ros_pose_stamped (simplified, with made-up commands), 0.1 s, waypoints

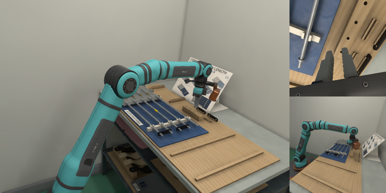R 777 447 107, 0 0 -100, 52 85 0, 17. Camera 266 -774 705, 14 90 -40, 99 -13 7
pose: {position: {x: 0.7771, y: 0.4468, z: 0.1072}, orientation: {x: 0.270, y: 0.963, z: -0.001, w: 0.001}}
gripper: {position: 0.0174}

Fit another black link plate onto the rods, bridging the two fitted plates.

pose: {position: {x: 0.8222, y: 0.5025, z: 0.1017}, orientation: {x: 0.437, y: 0.899, z: 0.000, w: 0.001}}
